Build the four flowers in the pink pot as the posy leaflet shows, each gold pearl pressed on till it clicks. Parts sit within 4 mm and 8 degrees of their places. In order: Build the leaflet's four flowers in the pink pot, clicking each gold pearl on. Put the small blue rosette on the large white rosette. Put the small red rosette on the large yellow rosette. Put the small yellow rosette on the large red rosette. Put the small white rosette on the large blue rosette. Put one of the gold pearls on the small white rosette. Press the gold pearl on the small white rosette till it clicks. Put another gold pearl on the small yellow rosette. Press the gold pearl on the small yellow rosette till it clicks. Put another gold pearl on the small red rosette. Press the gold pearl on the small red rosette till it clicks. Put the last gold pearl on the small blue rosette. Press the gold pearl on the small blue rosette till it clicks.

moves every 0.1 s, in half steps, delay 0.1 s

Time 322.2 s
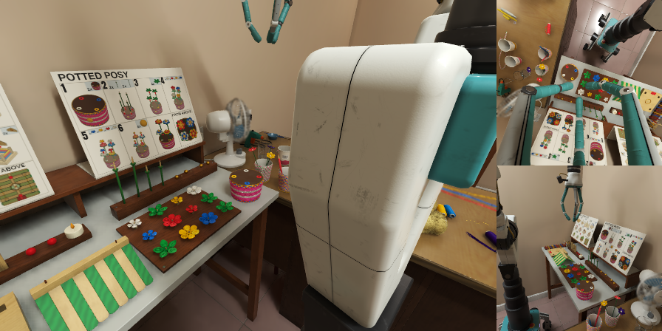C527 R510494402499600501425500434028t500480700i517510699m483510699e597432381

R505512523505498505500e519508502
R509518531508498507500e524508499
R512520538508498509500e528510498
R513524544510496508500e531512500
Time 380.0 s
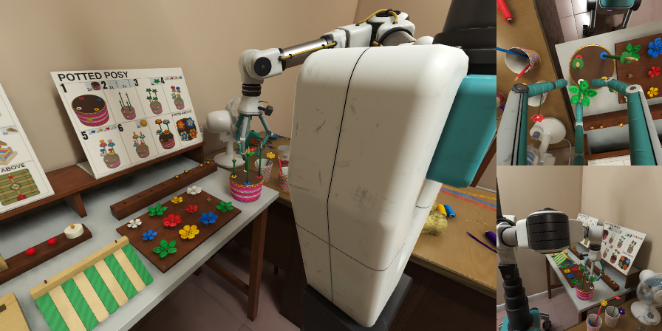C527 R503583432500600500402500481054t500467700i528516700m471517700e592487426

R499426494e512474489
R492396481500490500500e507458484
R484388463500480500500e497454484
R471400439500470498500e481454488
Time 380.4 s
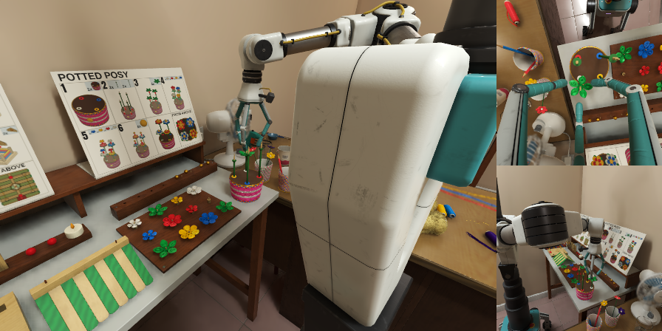C527 R502568430499600500403499476054t500467700i528516700m471517700e593481424

R463420420500464498500e469456490
R459448411500460498500e460466494
R459474411500458500500e458476496
R460498418500456500500e457486501
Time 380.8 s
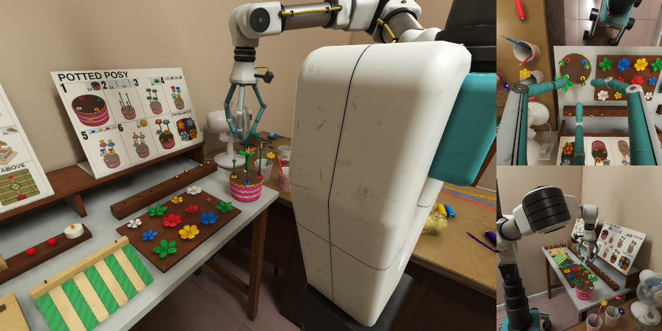C527 R495558416500600501411500455054t500467700i528516700m471517700e586473423

R464514426500456500500
R470528435500456500500
R473540440498456500500
R477550450498456500500
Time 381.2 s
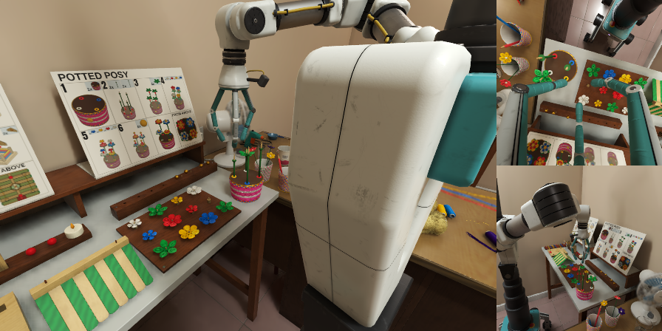C527 R490562405500600501426501433054t500467700i528516700m471517700e577473424

R480560455498456500500
R482568461500456500500e464530514
R484578464500456500500e464532514
R485592468500456502500e462540514
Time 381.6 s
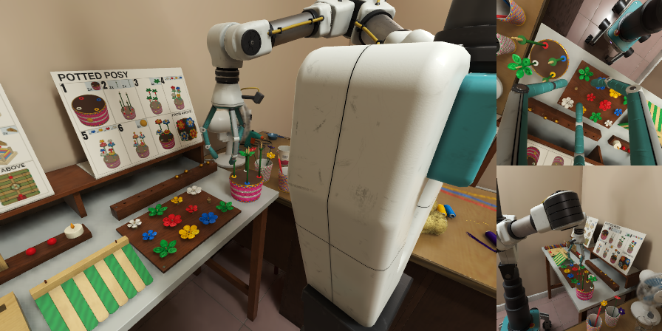C527 R486574398500600500446500416054t500467700i528516700m471517700e570477426

R488604472500458502500
R491614477500462502500
R494618481500468500500
R495610487500478500500e468562515
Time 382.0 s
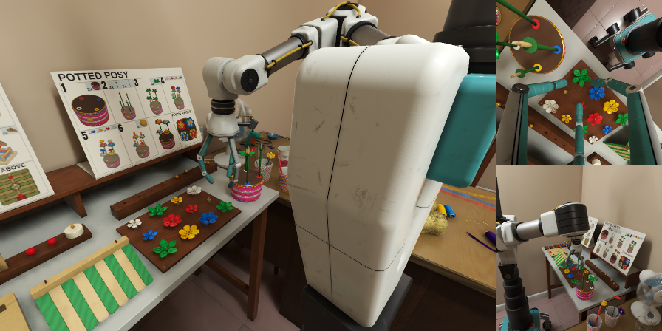C527 R485593394500600500467500405054t500467700i528516700m471517700e562487429

R496590493500488502500
R499556496
hold
hold
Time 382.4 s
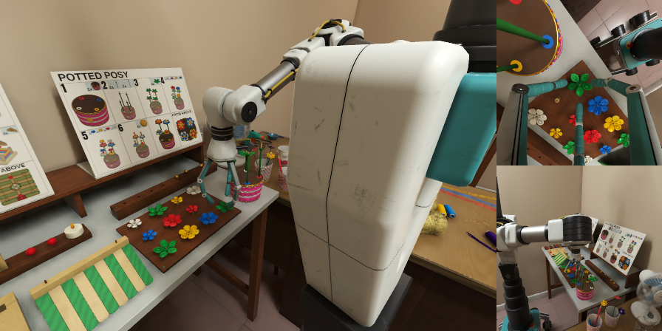C527 R484605393500600500473500404054t500467700i528516700m471517700e559494430

R501500496500500500500
hold
hold
R502516498
R502534498
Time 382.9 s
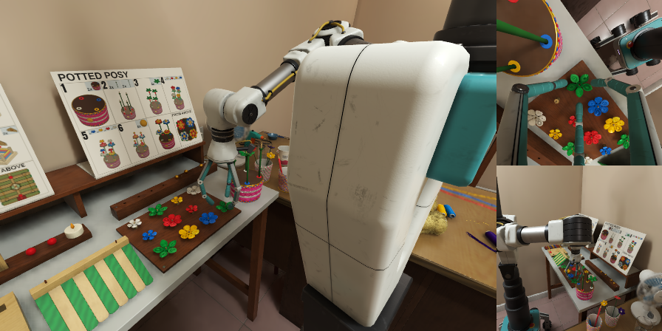C527 R484606393500600500473500404054t500467700i528516700m471517700e559494430

R502542498
R500532498
R500518498
hold
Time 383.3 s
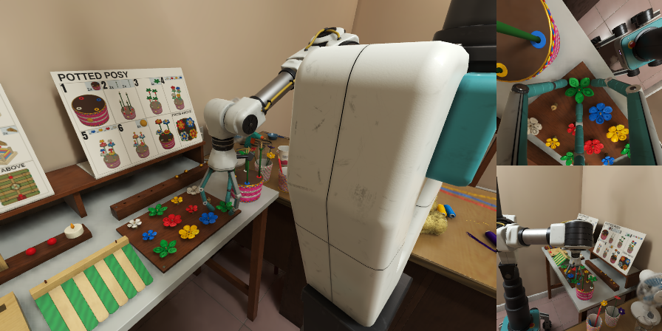C527 R484612393500600500473500404054t500467700i528516700m471517700e557498431

hold
hold
R501498496t500507500i493496500m506497500
hold
Rt500507500i493496500
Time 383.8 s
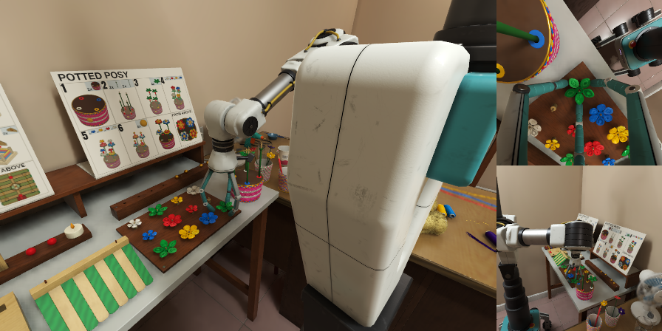C527 R485613393500600500473500404043t500472700i523513700m475515700e557499431

Rt500506500i496498500
R500498498t500504500
hold
hold
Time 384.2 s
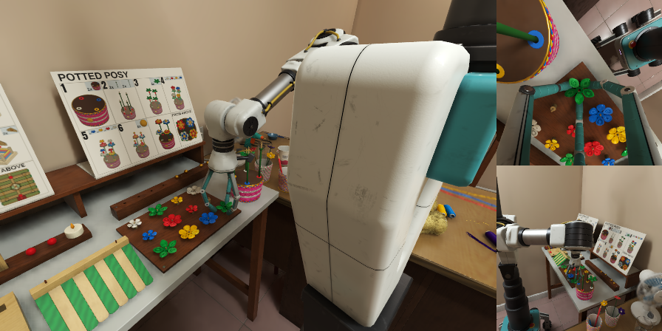C527 R485613393500600500473500404035t500478700i520512700m477514700e557499431

hold
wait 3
R500484498
R500468498
R500442498500494500500e520460496
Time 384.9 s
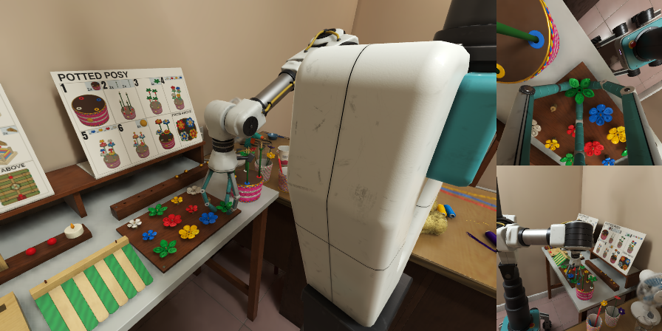C527 R485612393500600500473500404035t500478700i520511700m477514700e558498431

R500420502500488500500
R502400508500478500500
R505388515500470500500
R506390521502462500500
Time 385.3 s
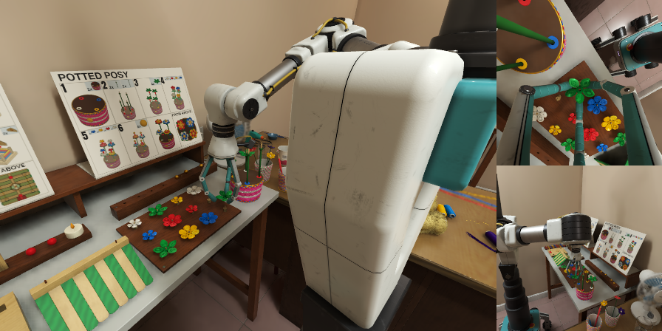C527 R485598394499600500481500402035t500478700i519511700m477514700e563488429

R506398527502458498500e543452489
R507408533500456498500e541462489
R508410539500456498500e545468491
R511408551500458498500e549476492
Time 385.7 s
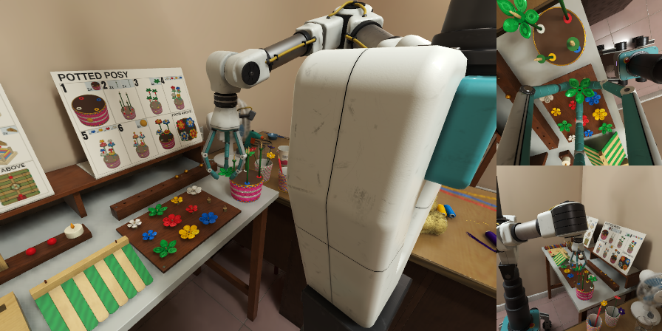C527 R486581400499600500506500400035t500478700i519511700m477514700e571481427

R513408563502462500500e551482491
R513422571502470500500e546492494
R514446567500480500500e538498496
R509470545e524504499
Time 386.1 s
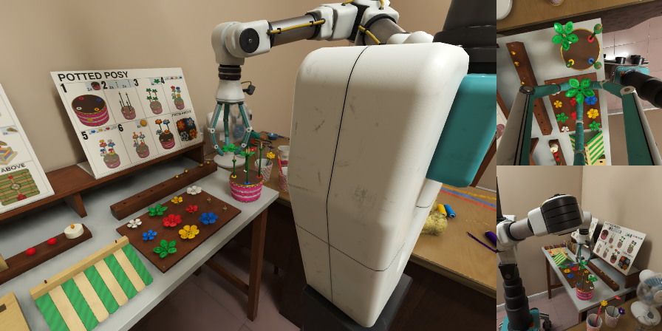C527 R488566411499600500527500404035t500478700i519511700m477514700e578479426

hold
R501494504
hold
hold
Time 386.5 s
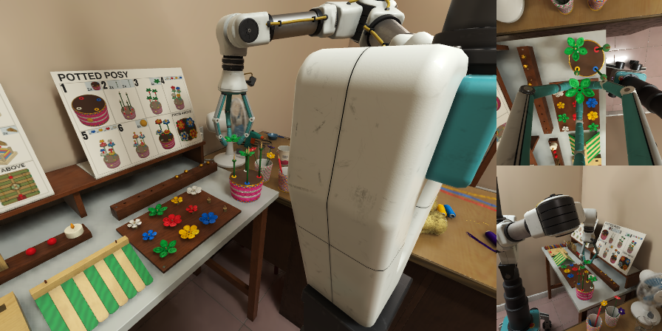C527 R489564416499600500529500404035t500478700i519511700m477514700e580479426

hold
R504518509
R506538521
R507554523
R505556515
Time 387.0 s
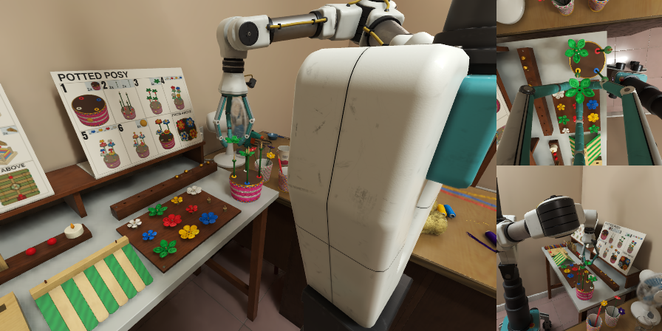C527 R490568418500600500529500404035t500478700i519511700m477514700e580482427

R501548504502502500500
R502538498e497514505
R499526496
R499522496
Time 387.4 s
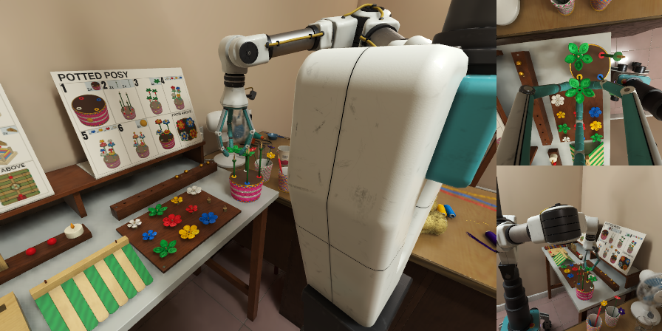C527 R490576420500600500529500404035t500478700i519511700m477514700e580485428

R500520498
R500520498
R500518498
R499518496
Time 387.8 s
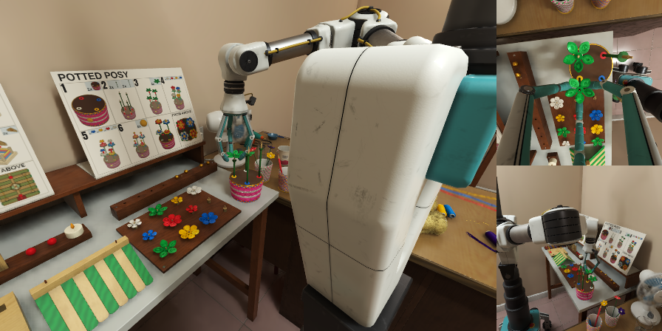C527 R490580420500600500529500404035t500478700i519511700m477514700e579486428

hold
hold
hold
hold
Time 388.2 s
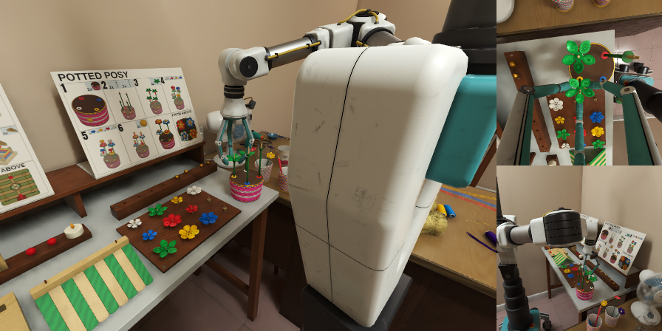C527 R490582420500600500529500404035t500478700i519511700m477514700e579487429

Rt500494500i506503500m494503500
hold
Rt500494500i506503500
Rt500494500i505503500
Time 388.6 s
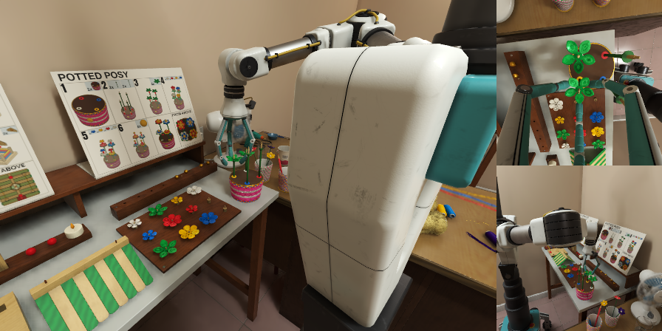C527 R490582420500600500529500404048t500472700i525514700m471517700e579487429

hold
hold
hold
hold
